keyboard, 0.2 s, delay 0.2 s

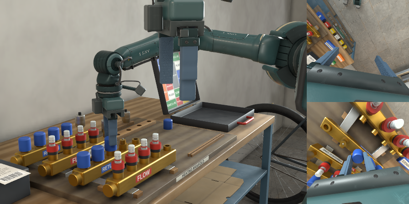R -117 366 1084, 0 100 0, 38 0 -93, 33. L 33 118 607, 0 100 0, 20 0 -98, 110. Base. Camera 480, 0 24 97, 100 0 0

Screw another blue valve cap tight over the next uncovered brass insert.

R> f1 e21 x8
